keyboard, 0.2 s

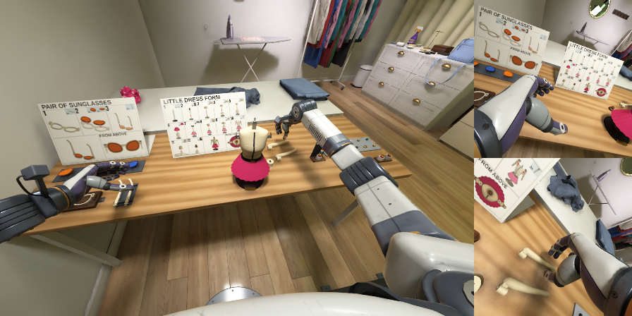R 234 506 662, 11 99 3, -33 0 95, 34, tips 15 23 124, 23 71 125, 6 71 125, -10 40 66, -21 39 60. L -347 397 304, 68 58 44, 54 0 -84, 84, tips 15 3 124, 21 -96 126, 4 -96 125, -12 -96 122, -27 -95 107. Base. Head -8 46. Camera 612, 0 72 70, 100 0 0

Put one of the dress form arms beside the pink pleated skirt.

R> a4 f19 w19 i1 q1 l2 x1 L> a1 f2 s1 x1
